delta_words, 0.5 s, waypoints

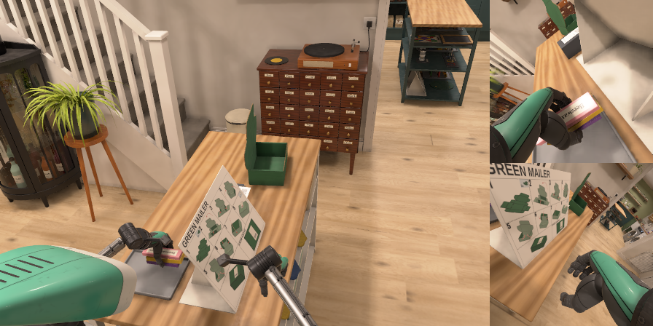R 2 885 746, -1 100 -1, 18 1 98, 41, tips 15 19 124, 21 75 126, 4 74 125, -13 76 122, -27 77 110. L -340 1022 994, 8 100 -3, -25 0 -97, 43, tips 15 -18 124, 21 -77 125, 4 -77 125, -13 -77 121, -27 -74 110. Base. Camera 1884, -4 55 84, 100 6 0

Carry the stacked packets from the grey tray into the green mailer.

R right 0 close 1t500500500i500500500m500500500r500500500l500500500 L left 46 up 82 near 114 tipaway 0 close 15t499487498i500508499m501504499r500502500l500500500 B500500500
